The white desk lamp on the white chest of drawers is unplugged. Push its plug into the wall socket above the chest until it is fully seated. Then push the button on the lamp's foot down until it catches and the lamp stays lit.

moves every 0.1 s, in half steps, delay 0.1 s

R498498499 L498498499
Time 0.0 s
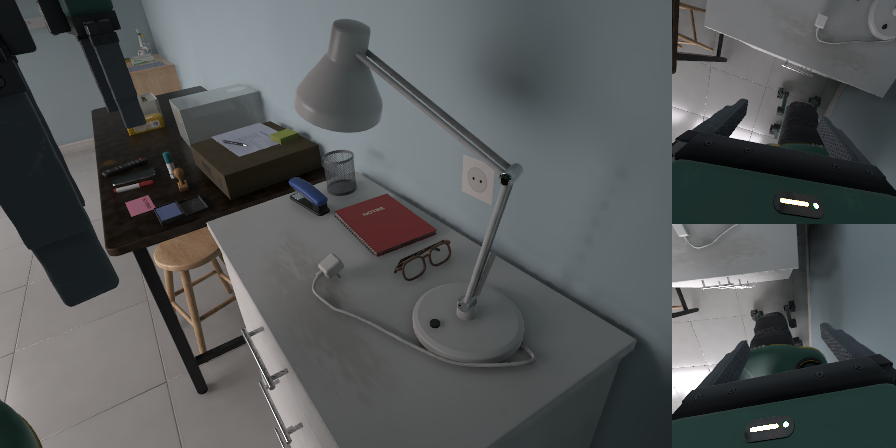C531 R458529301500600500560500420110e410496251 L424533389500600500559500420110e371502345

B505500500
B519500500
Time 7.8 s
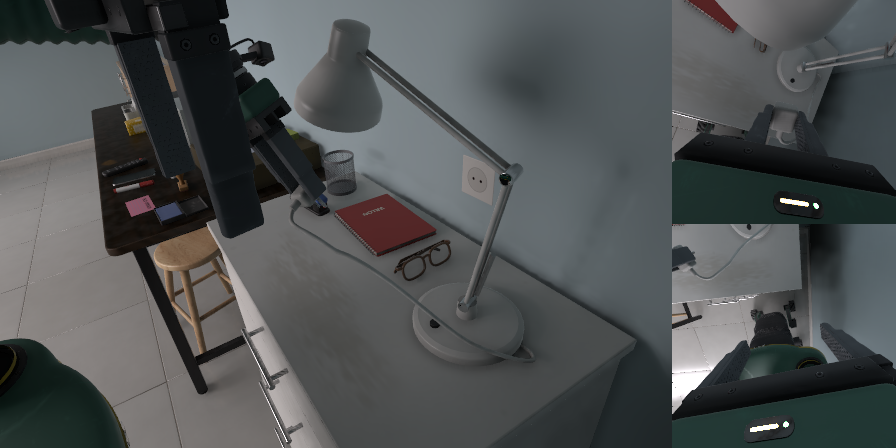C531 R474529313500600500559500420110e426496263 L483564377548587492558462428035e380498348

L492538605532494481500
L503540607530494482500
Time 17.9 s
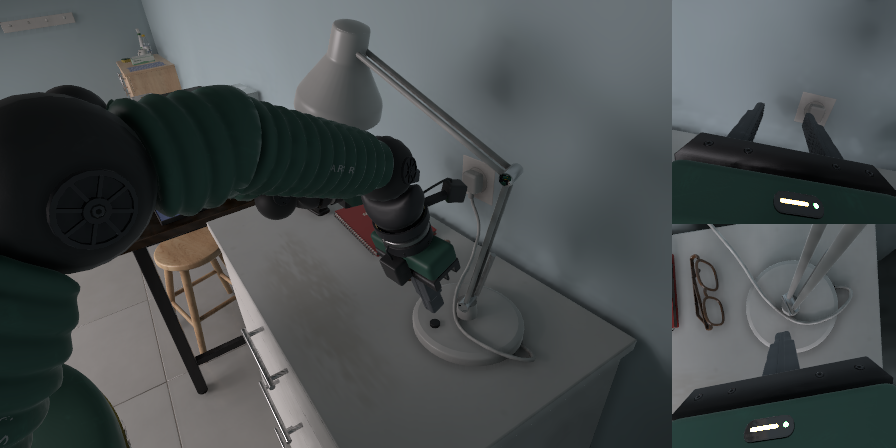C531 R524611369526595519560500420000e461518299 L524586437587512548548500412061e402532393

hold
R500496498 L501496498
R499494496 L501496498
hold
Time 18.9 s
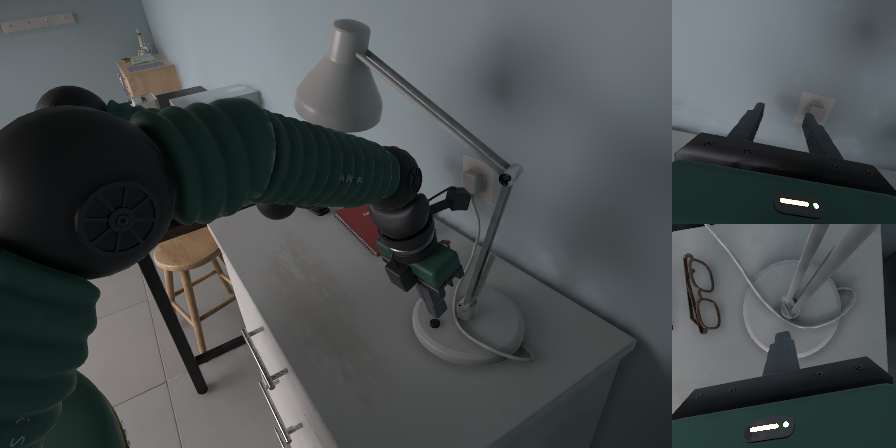C531 R526616370525595519560500420000e462521300 L524586437587512548548500412061e402532393

R500514500
R500510498
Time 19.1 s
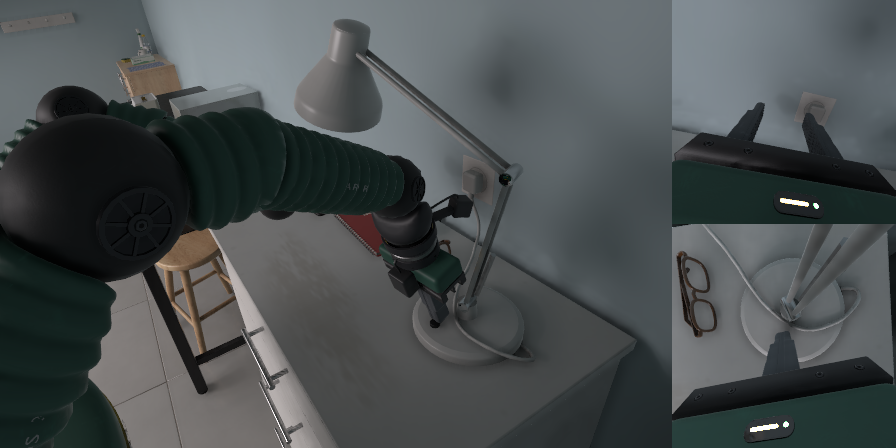C531 R527618370525595519560500420000e463522301 L525586438587512548548500412061e402532393

R500510498 L500496498
R500512498
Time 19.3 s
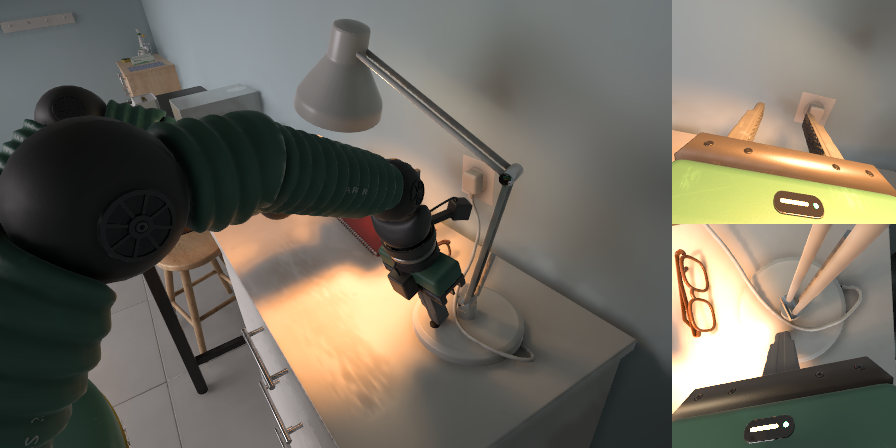C531 R527619370526595519560500420000e464522301 L524586437587512548548500412061e402532393

R500512498
R500510498
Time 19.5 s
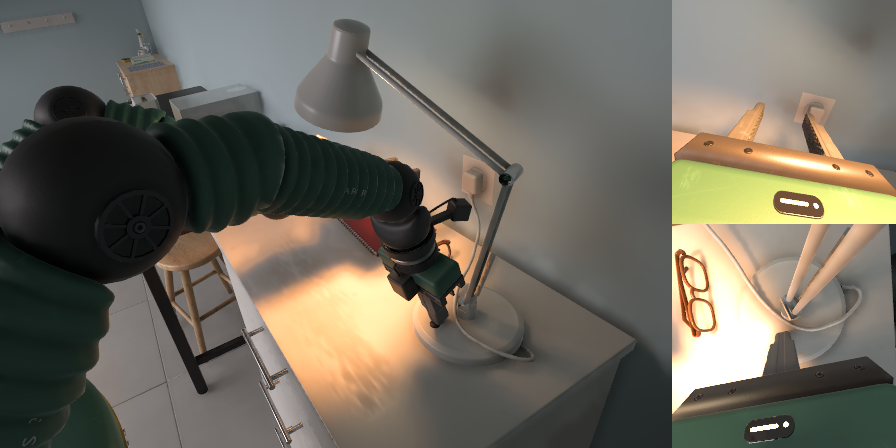C531 R527619370526595520560500420000e464523302 L524586437587512548548500412061e402533393

R500498498
R500484498
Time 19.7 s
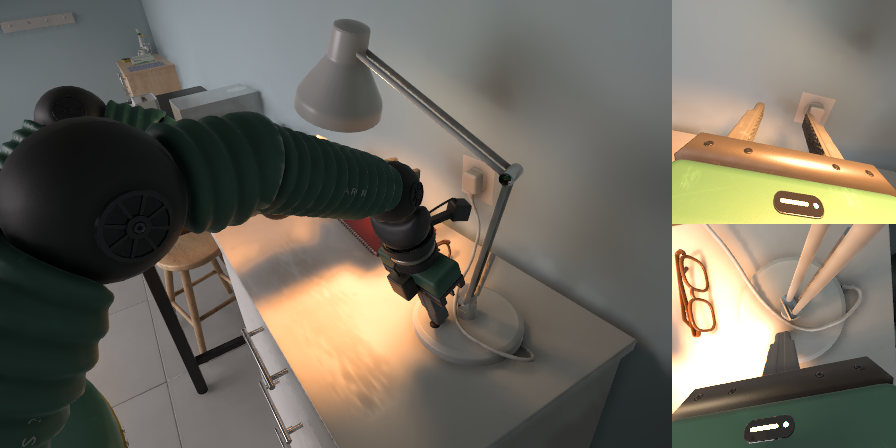C531 R527619370526595519560500420000e464523302 L524586437587512548548500412061e402533393

R500470498
R500462498
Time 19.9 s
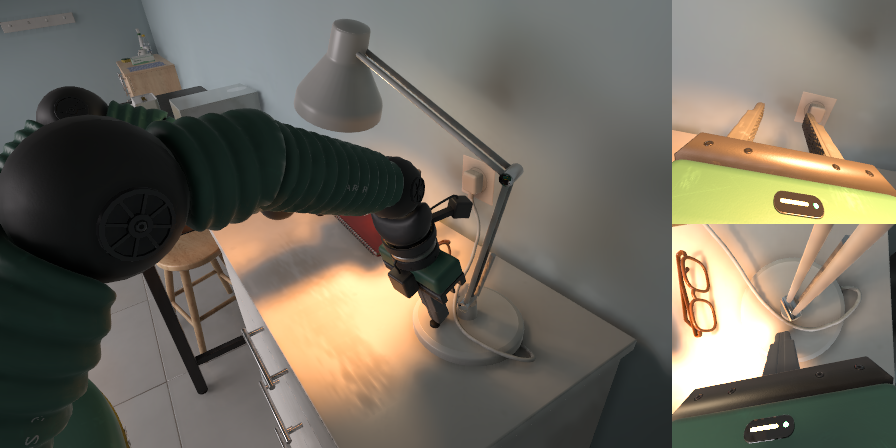C531 R527618370525595519560500420000e463522301 L525586438587512548548500412061e402533393

R497472497
hold
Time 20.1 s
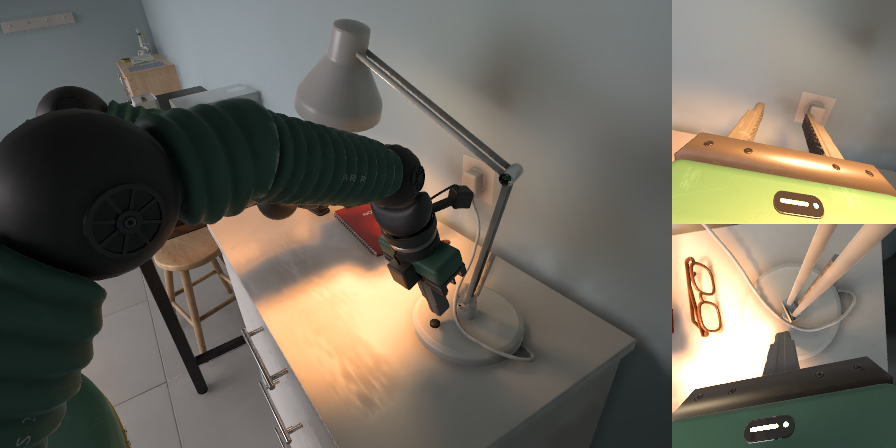C531 R527614370526595519560500420000e463521300 L525586437587512548548500412061e402533393

hold
R500498498
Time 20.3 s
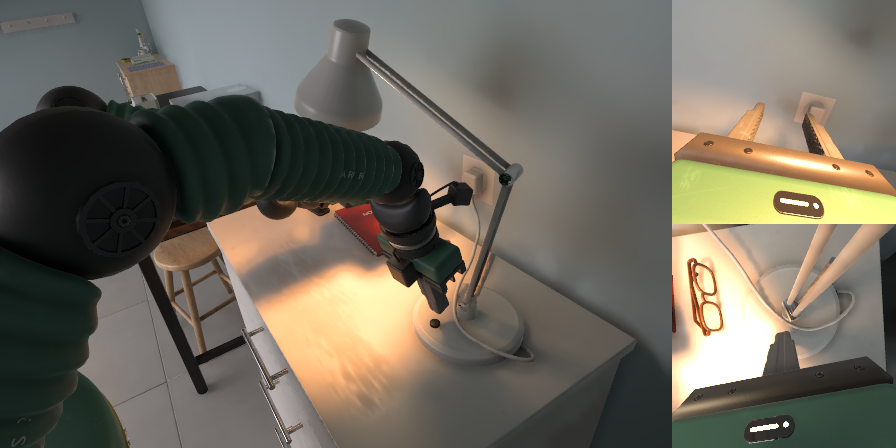C531 R527613370526595519560500420000e463521300 L525586437587512548548500412061e402533393

R499494496500500500540
R489486490500500500540
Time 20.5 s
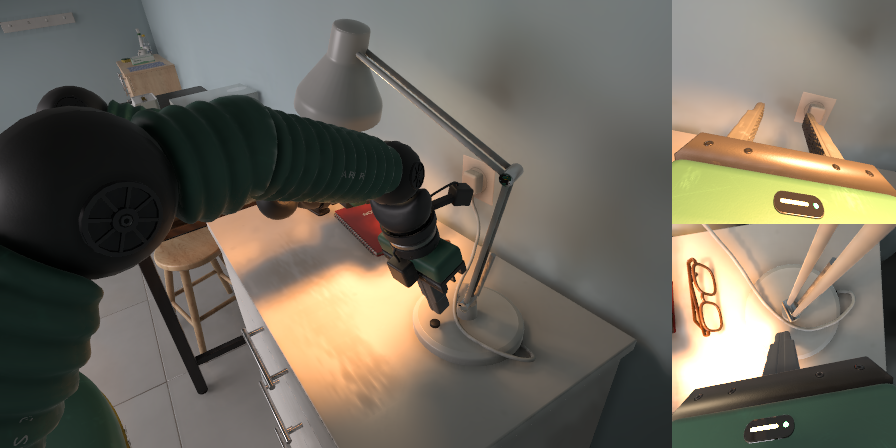C531 R527613370526595519560500420000e463521300 L525586438587512548548500412061e402533393

R480476485500500500540
R469462477500500500540
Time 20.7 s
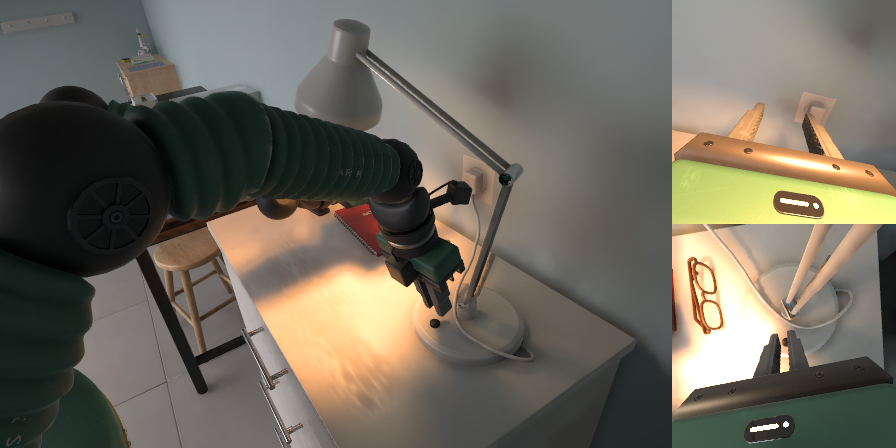C531 R525612369526595519560500420021e462520300 L525586438587512548548500412061e402533393

R463454470500500500540
R459450467500500500540
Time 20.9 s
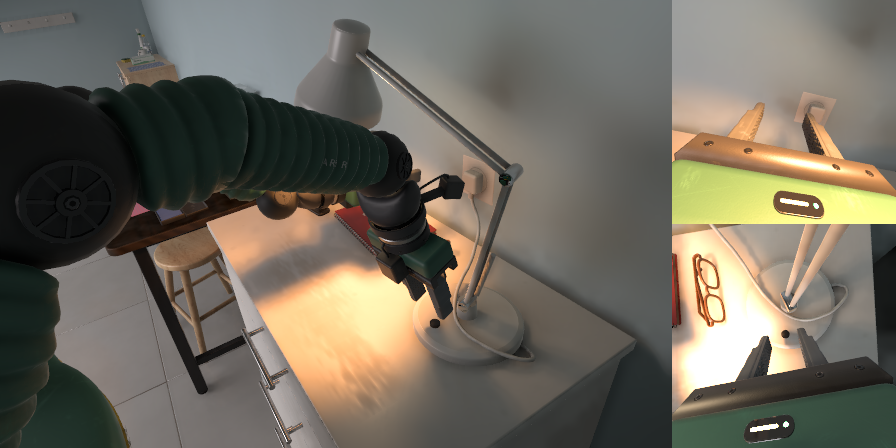C531 R522608367526595519560500420049e459516297 L525586438587512548548500412061e402533393

R459450467500500500540
R464458472498500500539
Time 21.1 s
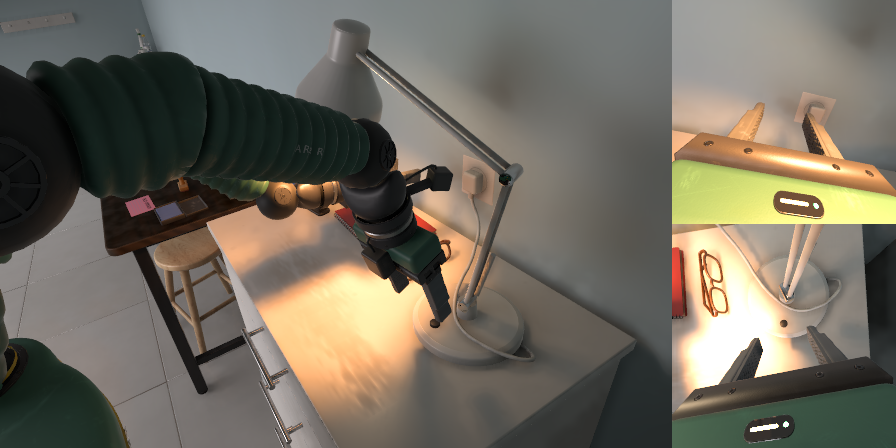C531 R518603363526595520560500420078e455512293 L525586437587512548548500412061e402533393

R471466476
R479474483
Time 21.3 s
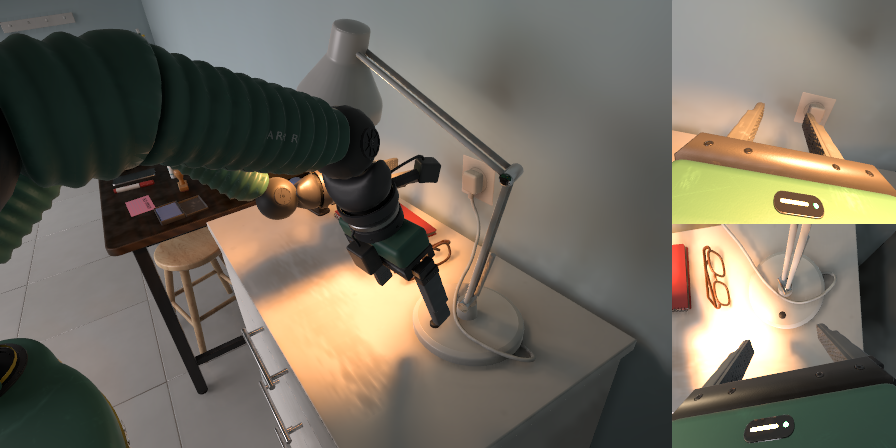C531 R514599361526595519560500420107e451508290 L525586437587512548548500412061e402533393

R486480487
hold
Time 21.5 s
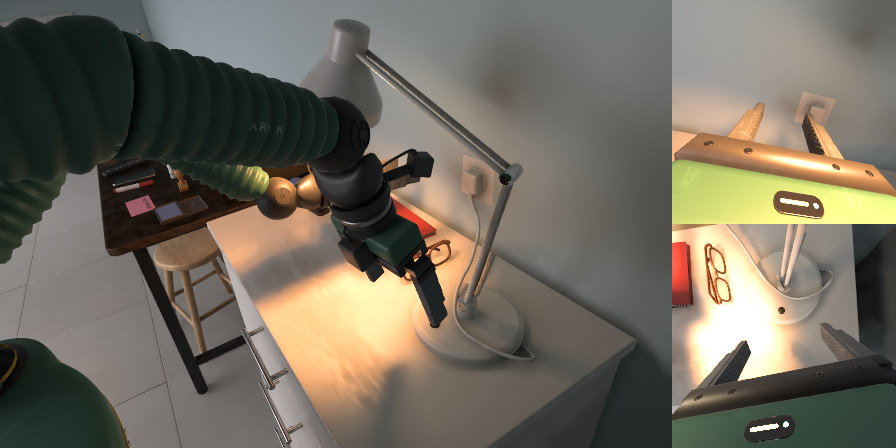C531 R512597359526595519560500420110e449507288 L525586438587512548548500412061e402533393

R497496497
hold
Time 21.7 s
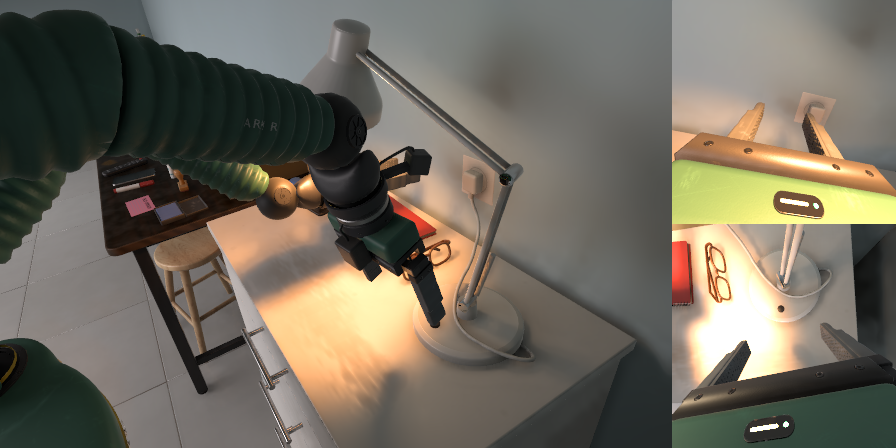C531 R512596359526595519560499420110e449506287 L525586437587512548548500412061e402533393

hold
R500496498
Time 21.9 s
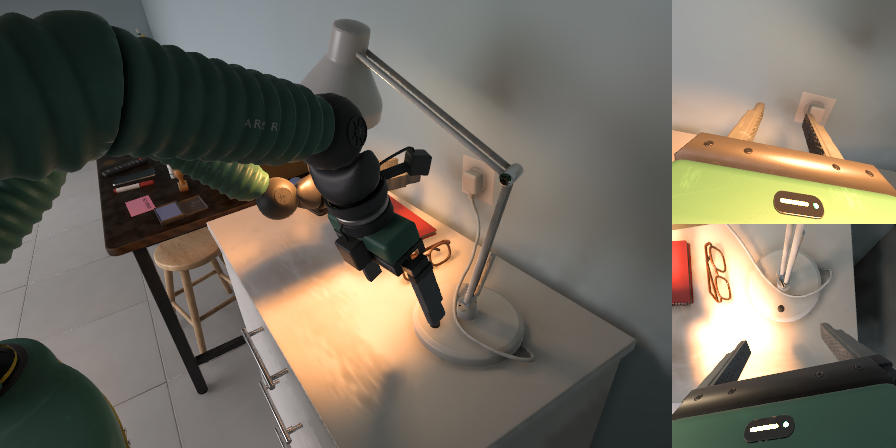C531 R512596359526595519560499420110e449506287 L525586438587512548548500412061e402533393

hold
hold
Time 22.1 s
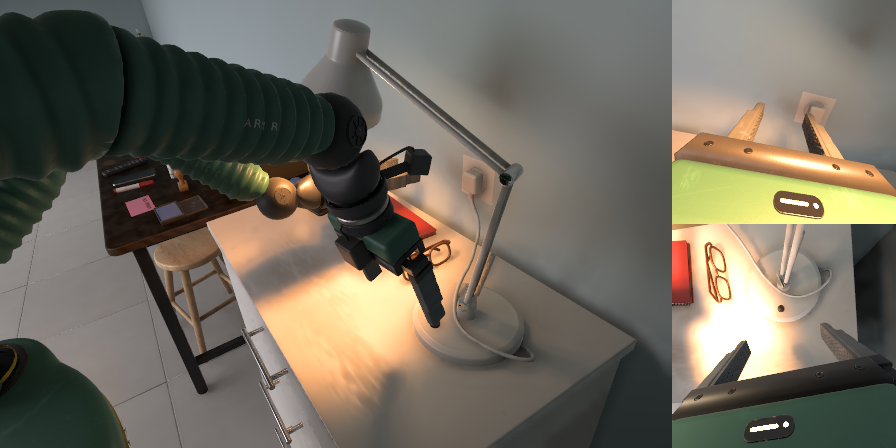C531 R512596359526595519560499420110e449506287 L525586437587512548548500412061e402533393

hold
hold
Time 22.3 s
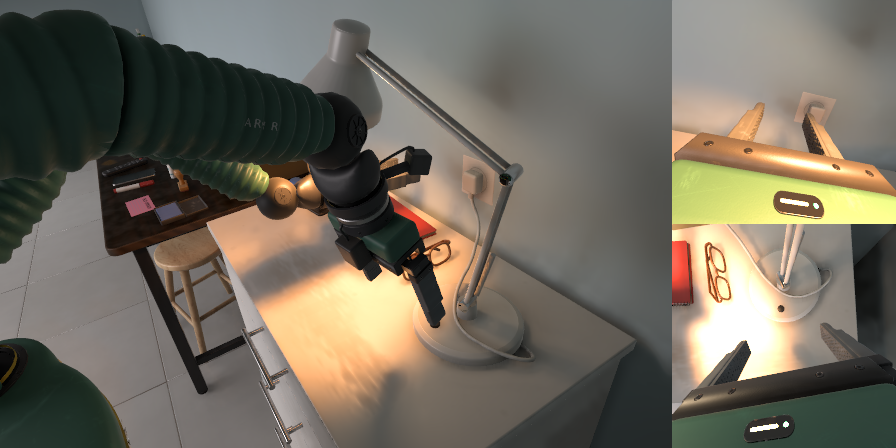C531 R512596359526595519560499420110e449506287 L525586437587512548548500412061e402533393

done
